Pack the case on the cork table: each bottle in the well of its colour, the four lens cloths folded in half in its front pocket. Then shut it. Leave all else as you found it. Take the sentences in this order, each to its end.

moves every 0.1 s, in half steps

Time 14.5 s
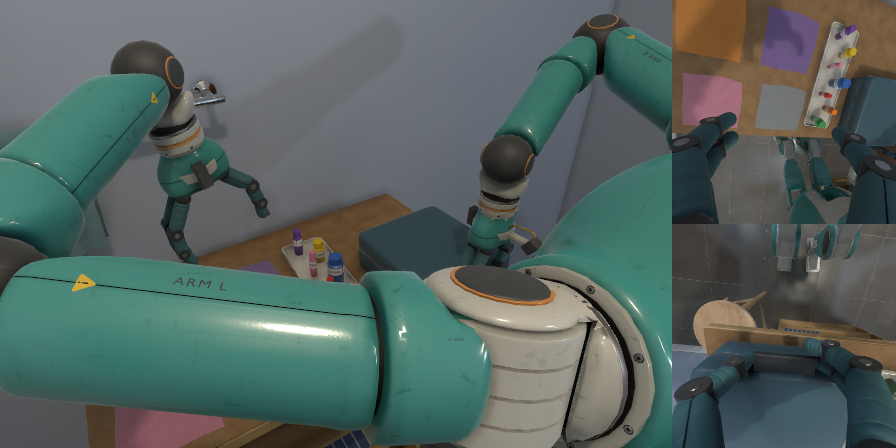C533 R561627397498600502422500438058t500460646i512528646m488541647e614540442 L459584378515597518580478556104t500562646i512441647m488441647e447543296

L533536491509498491500t500497500i500504500m500504500
L533536491509498491500t500497500i500504500m500504500
L533536491511498490500t500497500i500504500m500504500
L535536491511498492500t500497500i500504500m500504500
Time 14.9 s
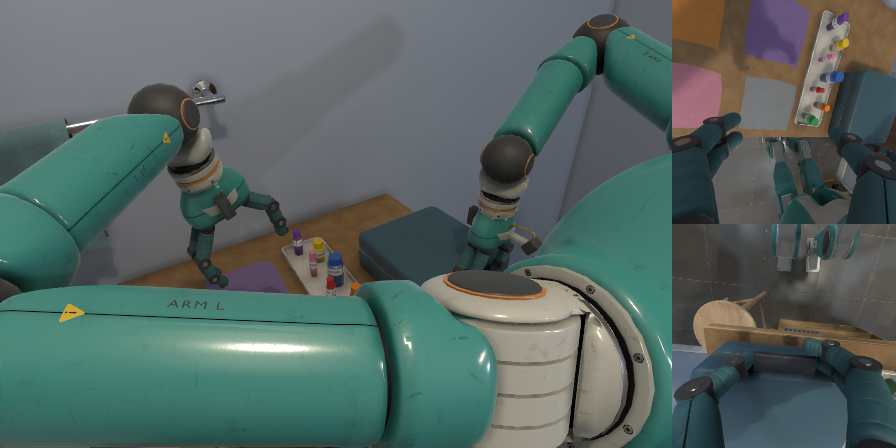C533 R561627397498600502422500438058t500460646i512528646m488541647e614540442 L467592376520595525577469555096t500558646i512446647m488446647e447544289

L533536493511498492500t500496500i500504500m500504500
L533536493511498490500i500504500m500504500
L533536491511498490500t500496500i500504500m500504500
L533538491511498490500t500496500i500504500m500505500
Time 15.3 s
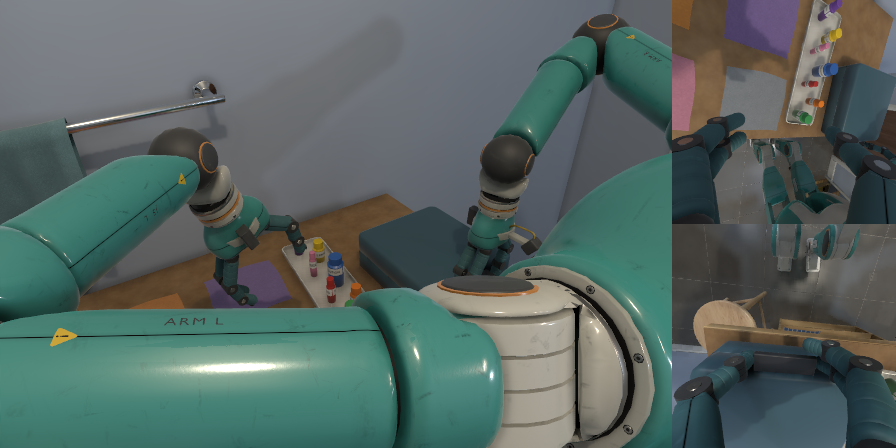C533 R561627397498600502422500438058t500460646i512528646m488541647e614540442 L474600375526591533574459554087t500554646i512450647m488450647e448545283

L533538491509498491500t500496500i500505500m500505500
L533536491509498493500t500496500i500505500m500505500
L535534493511498492500t500496500i500505500m500505500
L538532495511498490500t500496500i500505500m500505500
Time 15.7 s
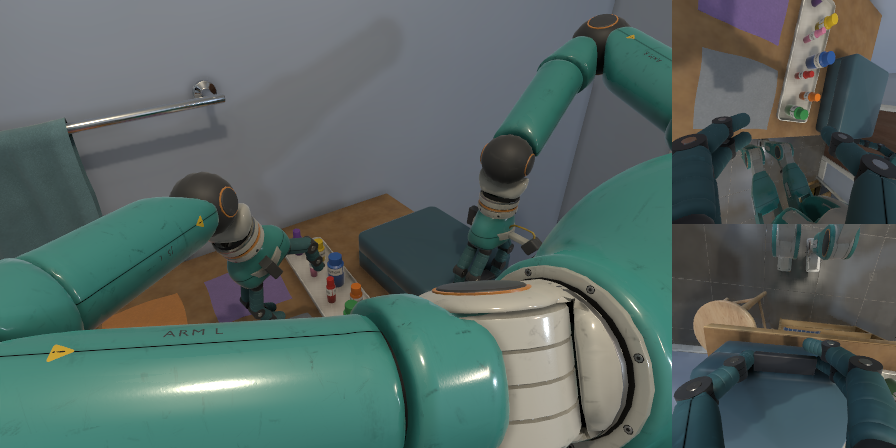C533 R561627397498600502422500438058t500460646i512528646m488541647e614540442 L482608374531586540570451552076t500549646i512456647m488456647e449546279

L538530495511498490500t500496500i500505500m500505500
L540528497511498492500t500496500i500505500m500505500
L542526496511498492500i500505500m500505500
L544524498511500490500t500497500i500505500m500505500
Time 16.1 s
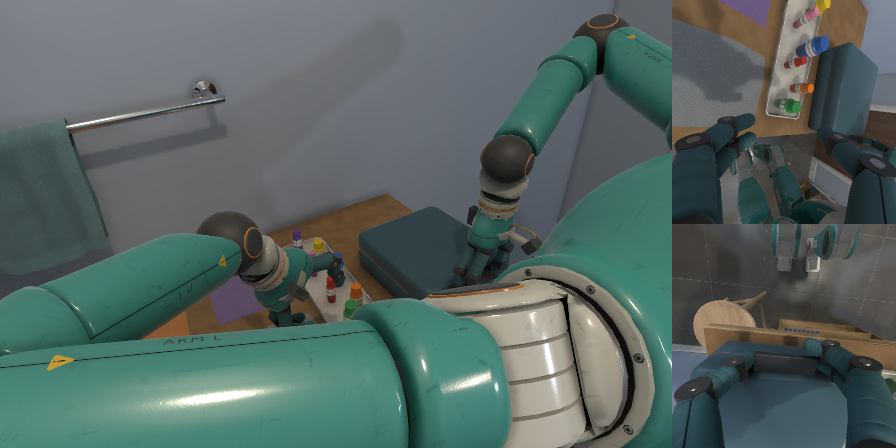C533 R561627397498600503422500438058t500460646i512528646m488541647e614540442 L491614373536581547566442548067t500545646i512461647m488462647e449547277

L544522500511498490500t500496500i500505500m500505500
L546522500511498490500t500496500i500505500m500505500
L546520500513498490500t500495500i500505500m500505500
L546518500513498490500t500495500i500505500m500505500
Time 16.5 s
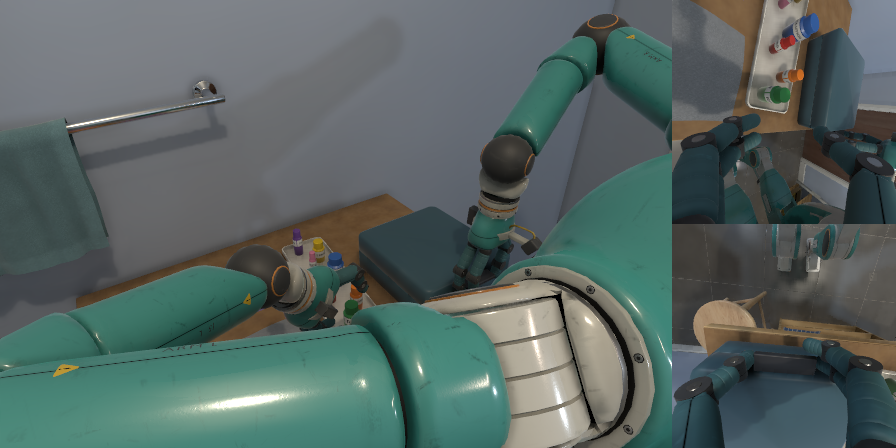C533 R561627397498600503422500438058t500460646i512528646m488541647e614540442 L501619373540573555561434544056t500540646i512467647m488468647e448551277

L546518500511498490500t500495500i500505500m500505500
L536514499507500493500t500495500i500505500m500505500
L524510499505500495500t500495500i500505500m500506500e499538496
L522508501506500497500t500495500i500506500m500506500e501558490
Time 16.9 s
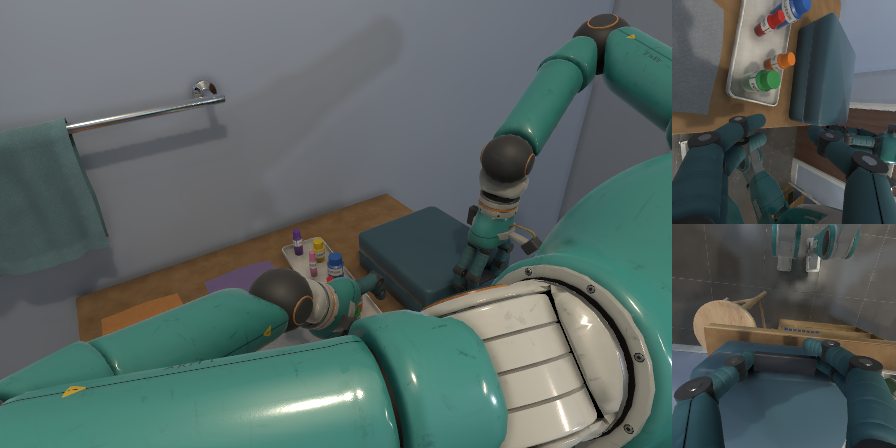C533 R561627397497600503422500438058t500460646i512528646m488541647e614540442 L509622373544568559557429540044t500534646i512473647m488474647e447558278

L524510501504502497500t500494500i500506500m500506500e506590483
L518506501504500497500t500494500i500506500m500506500e516616472
L519504505506500497500t500494500i500506500m500506500e534650469
L521504505506500497500t500494500i500506500m500506500e561682477
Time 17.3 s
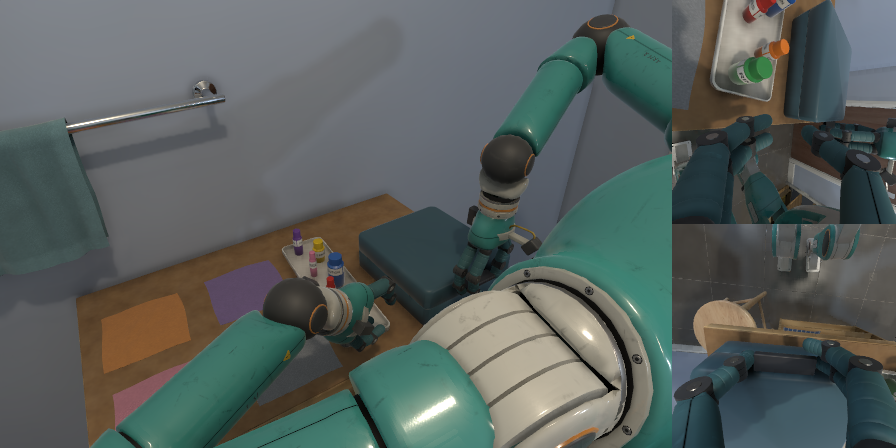C533 R561627397498600502422500438058t500460646i512528646m488541647e614540442 L514623374546565560556426537030t500527646i512480647m488481647e451583273

L506504501506494497500t500494500i500506500m500506500e594688477
L498506500t500494500i500506500m500506500e616676490
L504508501504496499500t500494500i500506500m500506500e629658516
L510508501504498497500t500494500i500506500m500506500e638634533
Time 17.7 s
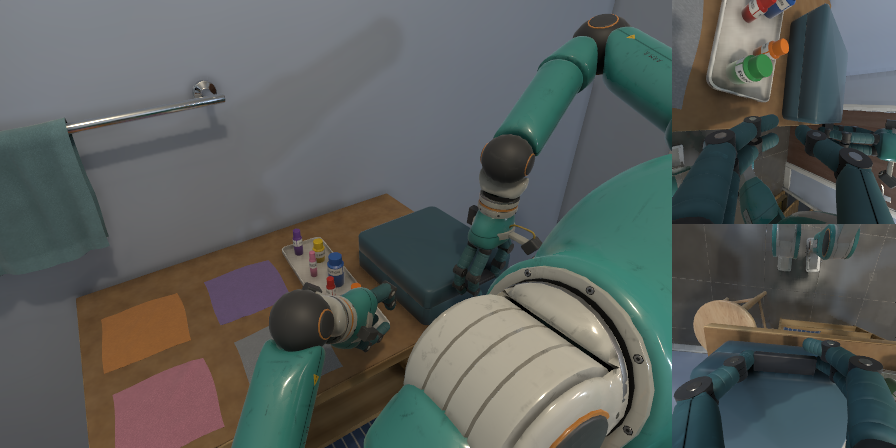C533 R561627397498600502422500438058t500460646i512528646m488541647e614540442 L515624374546562564554424536016t500520646i512487647m488488647e475621271

L508508499t500494500i500506500m500506500e603586530
L504502499500500498500t500494500i500506500m500506500e545532516
Lt500494500i500506500m500506500
Lt500494499
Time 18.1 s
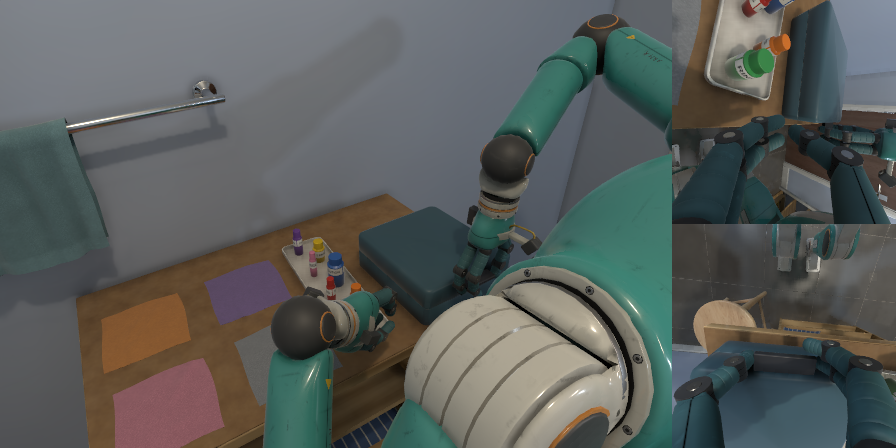C533 R561627397498600503422500438058t500460646i512528646m488541647e614540442 L516625373547561564553423536002t500513646i512494647m488494647e489632274

Lt500494499
Lt500494500
Lt500495500
L506504501t500496498i500505498m500504498e514508502
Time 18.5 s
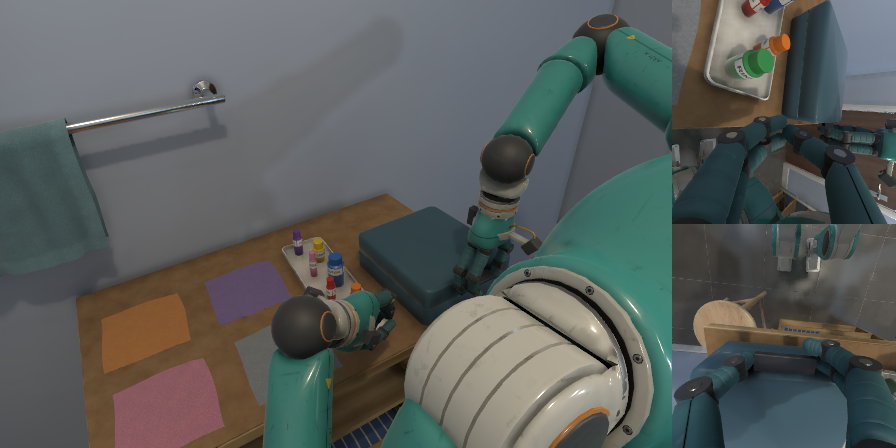C533 R561627397498600503422500438058t500460646i512528646m488541647e614540442 L516625373547561564553423536000t500506646i512495647m488496647e488632275

L515510504502498498500t500490495i500509496m500509496e537522507
L523514507505498495500t500484491i500514493m500514493e570536511
L531520508507498495500t500485492e599542513
L537520507507498495500t500493496i500506497m500506497e593530503
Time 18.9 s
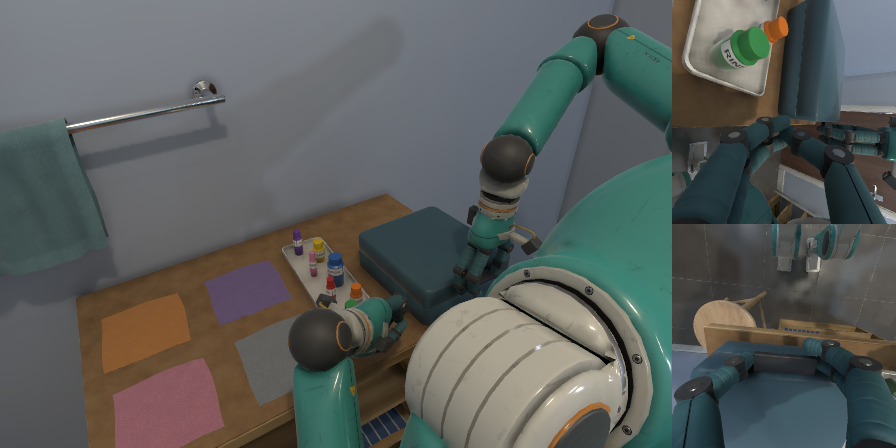C533 R561627397498600503422500438058t500460646i512528646m488541647e614540442 L522629375548557567549420533000t500504644i512499646m488499646e503639276

L539522507507498495500t500499499i500502499m500501499e571516490
L540522509507498495500t500502500i500499500m500499500
L540524511507498495500
L540520513509498495500
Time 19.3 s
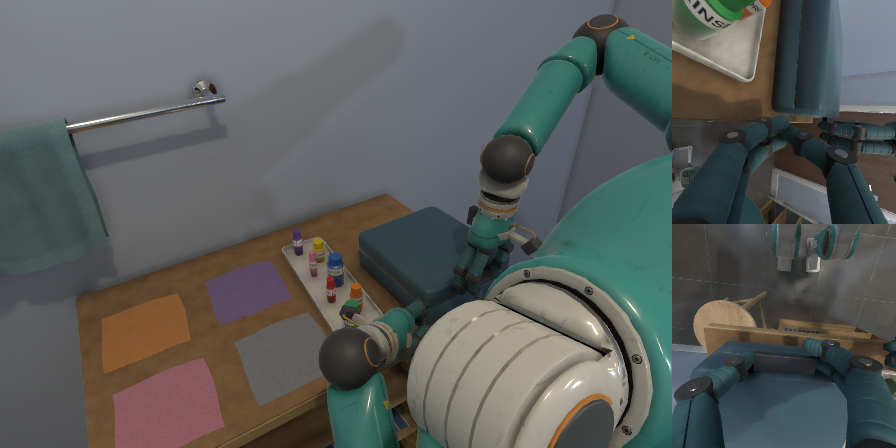C533 R561627397498600503422500438058t500460646i512528646m488541647e614540442 L531634377549551571546416529000t500506644i512497646m488497646e516641273

Rt500510499i500499500m500485498 L542516514509498493500t500499500
Rt500519496i500493498m500478496 L543514516507498493500i500501500
Rt500528493i500486496m500471494 L541514519505498495500m500501500
Rt500529492i500487496m500470493 L539510521506498497500
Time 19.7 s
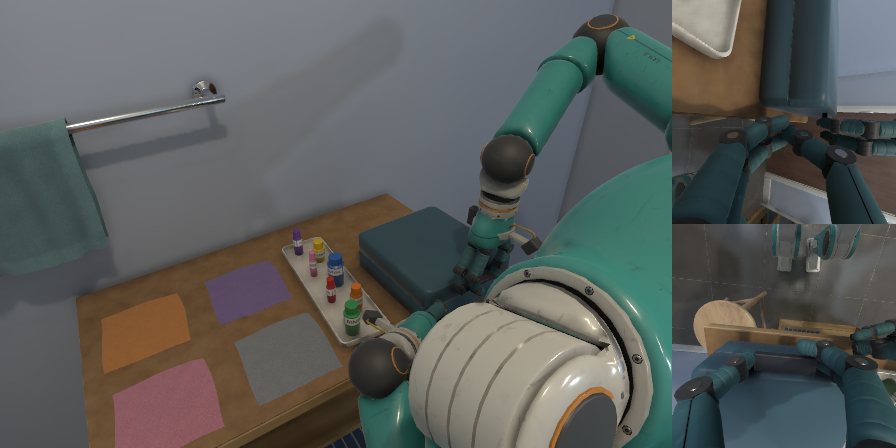C533 R561627397498600503422500438051t500462645i512519643m488542647e614540442 L541637381550545574541412525000t500506645i512497646m488497646e526641271

Rt500526493i500492498m500472494 L539508523506498497500m500501499e540500509
Rt500522495i500500501m500473495 L537510521e536500511
Rt500517497i500505502m500475496 L533508520502500498500m500501499e528502512
Rt500514498i500507502m500477497 L527506517
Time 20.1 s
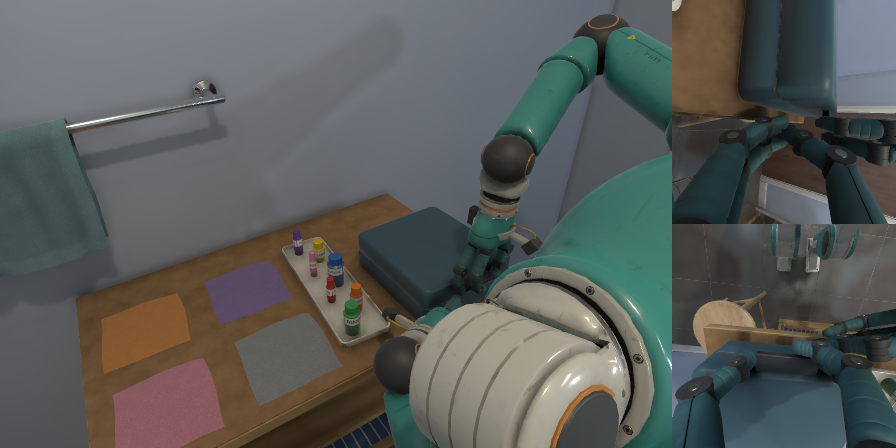C533 R561627397497600502422499438050t500463645i512518644m488543647e614540442 L548638385551542575540411523000t500506645i512497646m488497646e533642273

Rt500511499i500507502m500479498 L518504512
Rm500480498 L511502507
Rt500512498m500477497
Rt500514497i500499499m500475496
Rt500515497
Rt500516497i500498499m500475496
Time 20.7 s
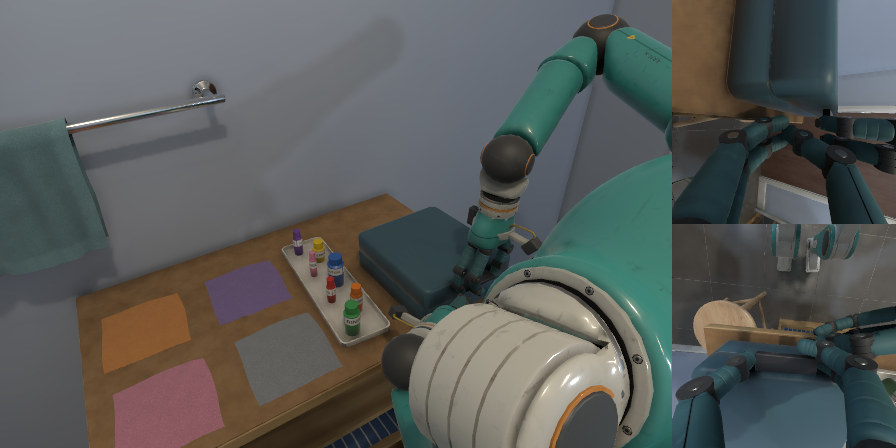C533 R561627397497600502422500438053t500462645i512522644m488543647e614540442 L550639387551542575540411523000t500506645i512497646m488497646e535642275

Rt500525494i500492498m500468494 L498500502
Rt500526493i500492498m500467493 L497502505
Rt500526493i500493498m500466493 L497502506
Rt500524494i500498499m500470494 L497502506
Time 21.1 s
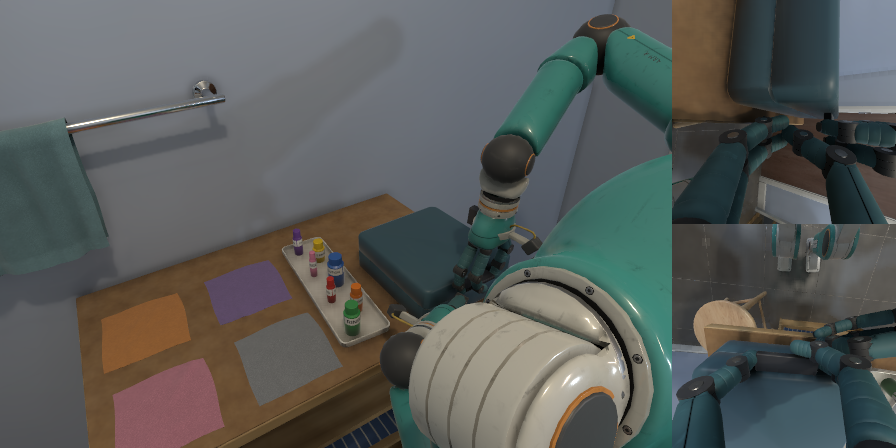C533 R562627397497600502422500438048t500463645i512514642m488543647e614540442 L550639388551542575540411523000t500506645i512497646m488497646e535642276

Rt500522495i500501501m500471495 L497502505
Rt500520495i500503501m500473495 L497502505
Rt500519496i500504501m500473496 L497502505
Rt500518496m500474496 L497500505
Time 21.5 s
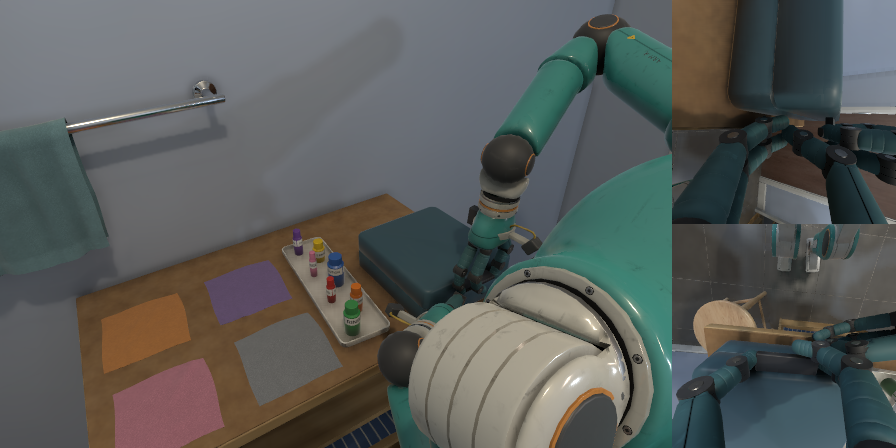C533 R561627397497600502422499438050t500463645i512517643m488543647e614540442 L549639389551542575540411523000t500506645i512497646m488497646e534642277

Rm500471495 L497500505
Rt500519496i500500501m500470494 L497500505
Rt500520496i500499500m500469494 L497500506
R500500500500500500500 L500500500
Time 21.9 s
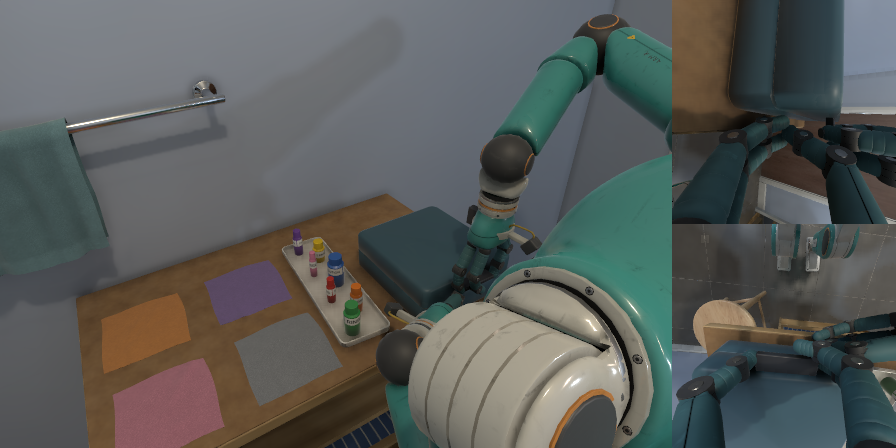C533 R561627397497600503421499438050t500463645i512518644m488543647e614540442 L549640389551542575540411523000t500506645i512498646m488497646e533643277

hold
hold
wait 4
L500500502
L499500504
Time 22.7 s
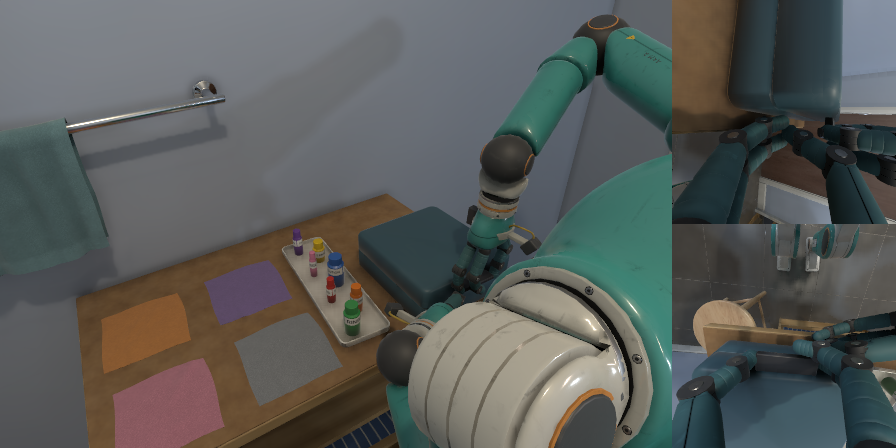C533 R561627397497600503421499438050t500463645i512517643m488543647e614540442 L549640389551542575540411523000t500506645i512497646m488497646e534643277

L497500505
L497500505
L497500505
hold
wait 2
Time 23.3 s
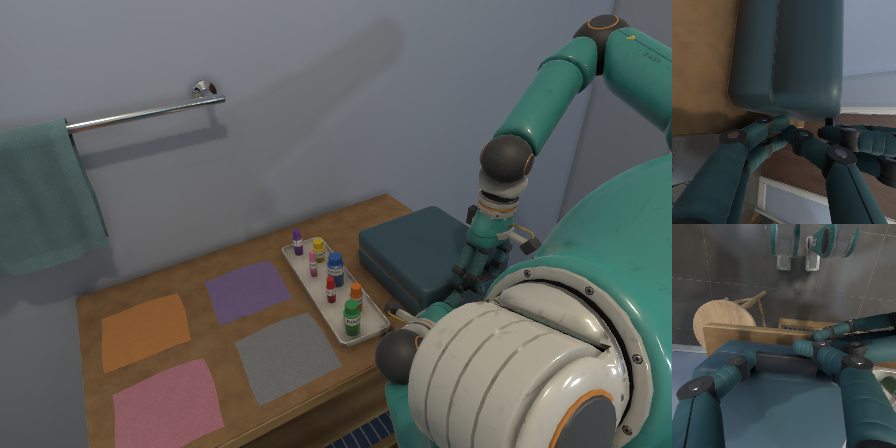C533 R561627397497600503421499439050t500463645i512517643m488543647e614540442 L549640389551542575540411523000t500506645i512498646m488497646e533643278

hold
L497498505
hold
Rt500519496m500470495
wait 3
R502496498
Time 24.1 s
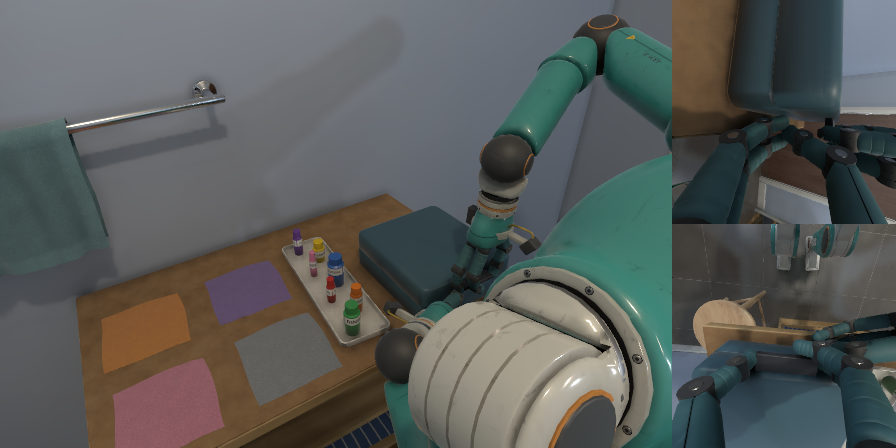C533 R561627397497600503421499439050t500463645i512517643m488543647e614540442 L549639390551542575540411523000t500506645i512497646m488497646e533643278

L497500505
R502494498
R502492498
R502492498
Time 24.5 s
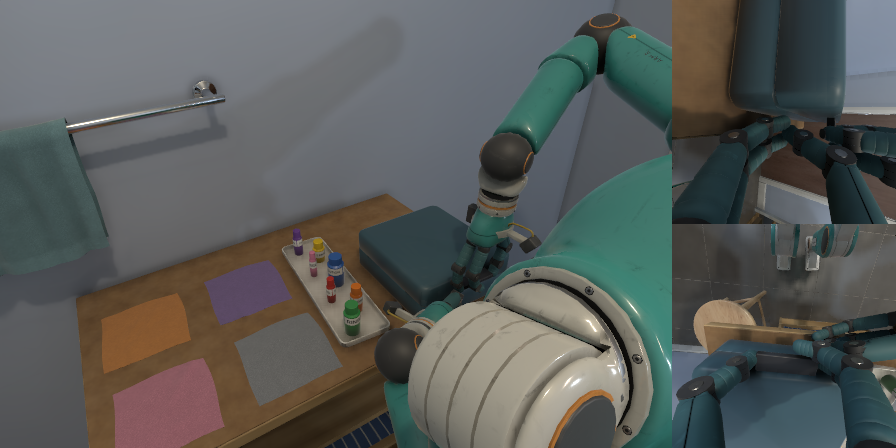C533 R561626398497600503421499439050t500463645i512517643m488543647e614540442 L549639390551542575539411523000t500506645i512499645m488497646e533643278

R502492498
R501492496
R501492496
R502492498 L497502505
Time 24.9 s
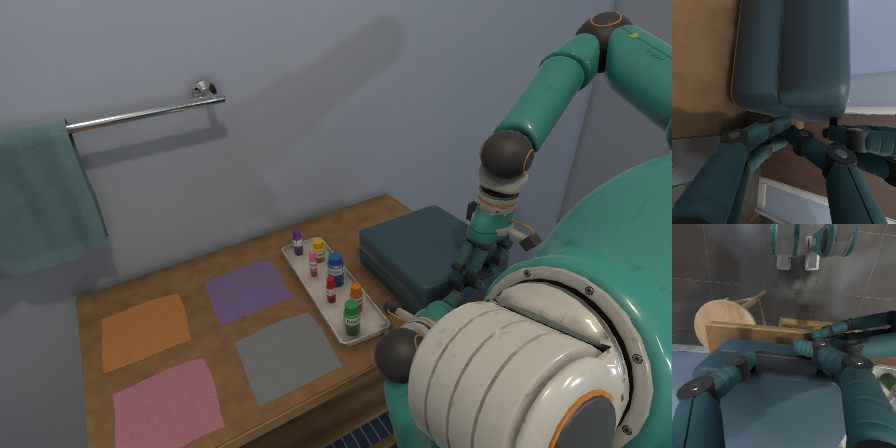C533 R561625398497600503421499439050t500463646i512517643m488543647e615539442 L549639390551542575539411523000t500507645i512500645m488497646e533643278

R502492498
R501492496
R501492496 Li500498501
R501492496
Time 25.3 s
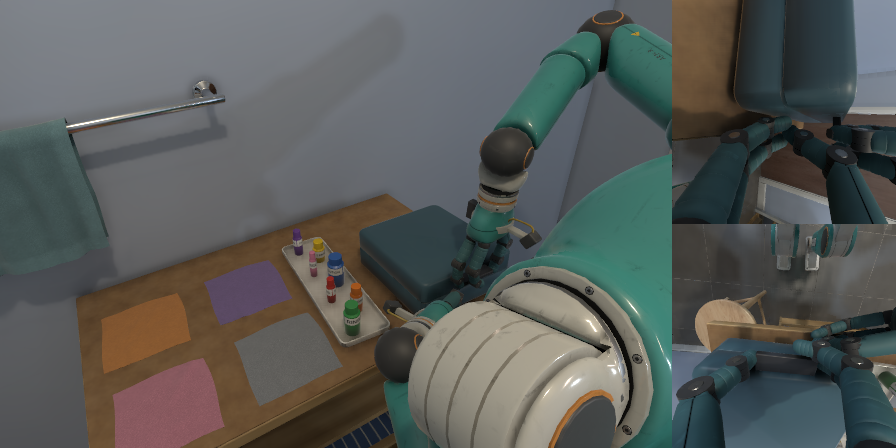C533 R561624398497600503421499439050t500463646i512517643m488543647e615539442 L549639390551542575539411523000t500507645i512500645m488497646e533643278

R501492496
Lt500499499i500497501
hold
hold
hold
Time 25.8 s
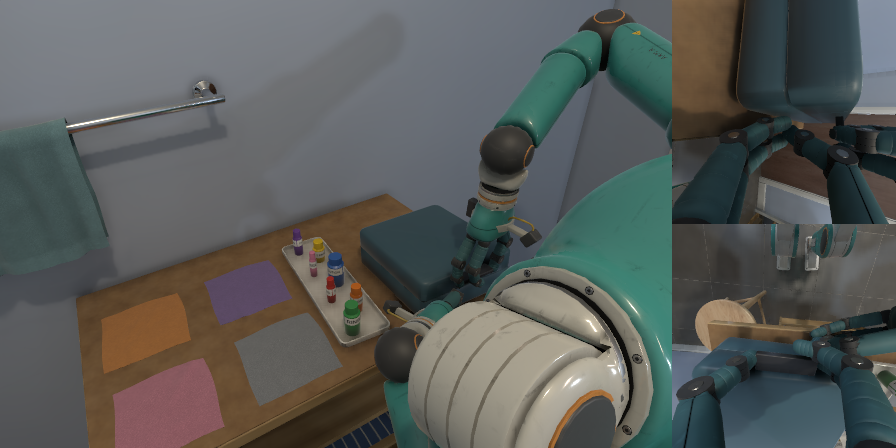C533 R561623398497600503421499439050t500463646i512517643m488543647e615538442 L549639390551542575540411523000t500507644i512500644m488498646e533643278

R501498496 L495502495
R501502496 L494500485t500499500
R501504496 L495498478503500504500
R502504498 L495496476505500507500
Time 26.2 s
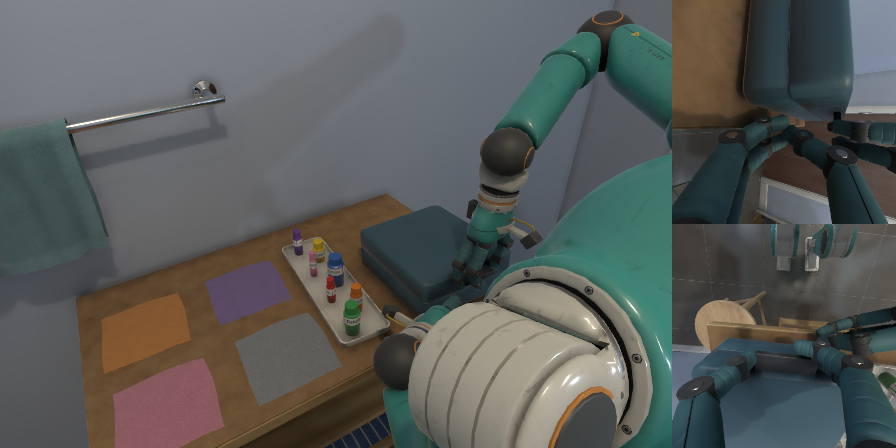C533 R561624397497600502421499439050t500463646i512517643m488543647e615539442 L548639387550542576541412522000t500507644i512497646m488497646e532642275

R502504498 L493496481508502513500
R500506498 L492498489511504521500
R500506498 L491498493513504522500
R500504500 L491498493513502522500
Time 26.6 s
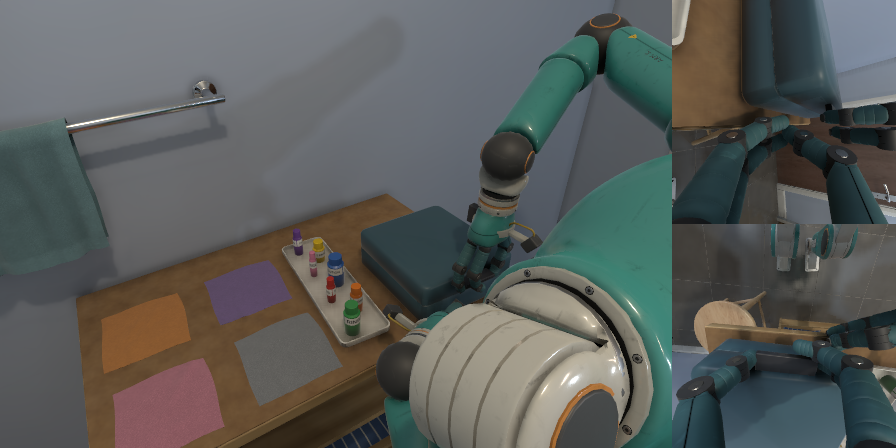C533 R561626397497600502421499439050t500463646i512517643m488543647e614540442 L546639384546542578554417513000t500507644i512497646m488497646e530641270

R500504500 L491498493513502524500i500501500
R500504500 L491498493513504524500t500499500
L491498493513504522500
R498500500 L491498493513504522500
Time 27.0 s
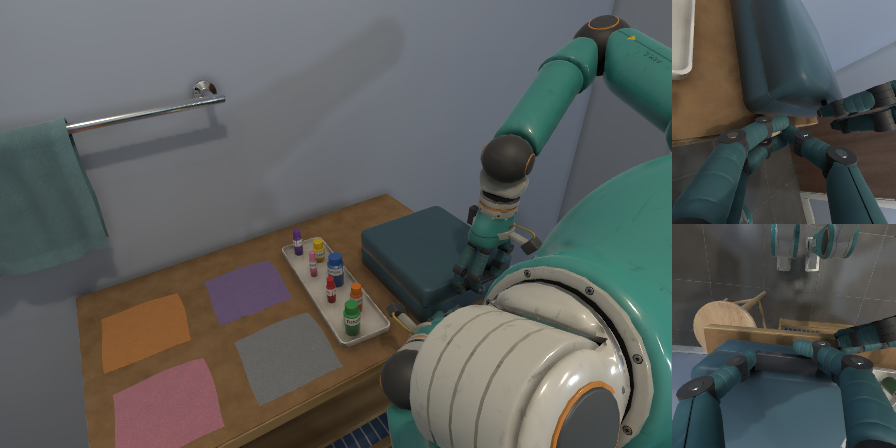C533 R561627397497600502421499439050t500463646i512517643m488543647e614541442 L544638383540542581568427503000t500506645i512497646m488497646e527640266

L491498493513504524500e495492480
L493498493513504524500e495492480
L493498495513502522500
L491498495513502522500
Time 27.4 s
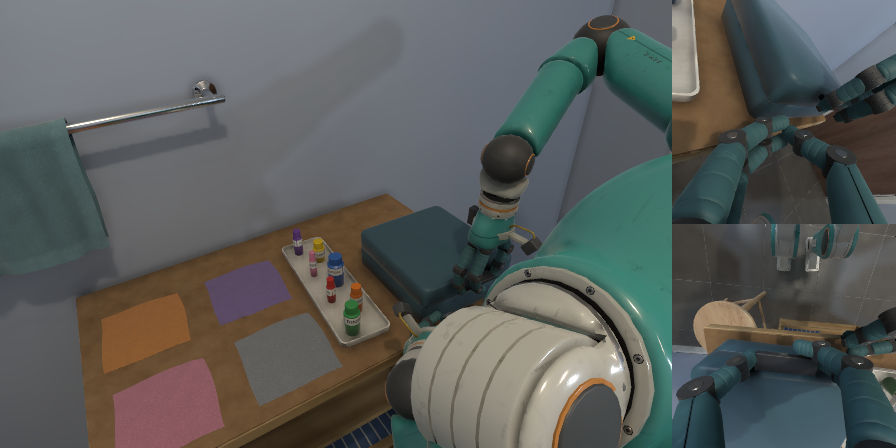C533 R561627397497600502421499439050t500463646i512517643m488543647e614541442 L542638382535540585580441494000t500506645i512497646m488497646e525638262

L491498493513504522500
L491500493513504522500
L491500493513504524500
L491498493513504524500
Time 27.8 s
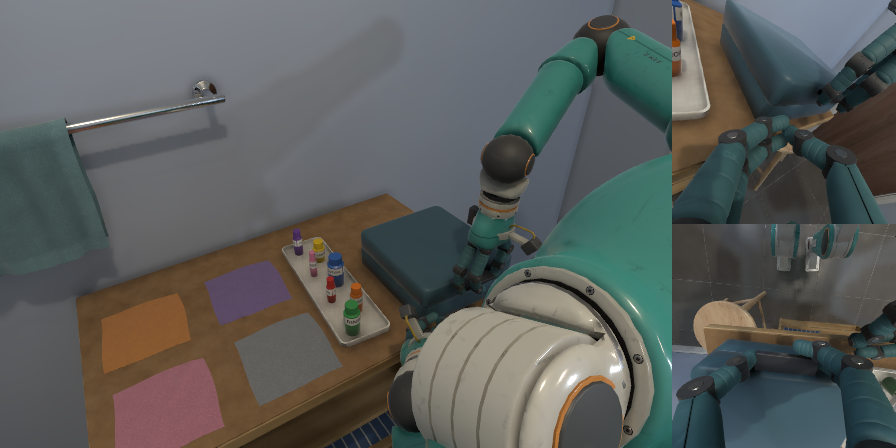C533 R561627397497600502421499439050t500463646i512517643m488543647e614541442 L540637380531536588589457486000t500506645i512497646m488497646e522636257

L491498495515504522500t500501500i500499500m500499500
L491500495513504522500t500503500i500496500m500496500e500490482
L491500495513502524500t500509501i500489501m500489501e516494484
L490500497513502524500t500505501i500493501m500493501e516496488
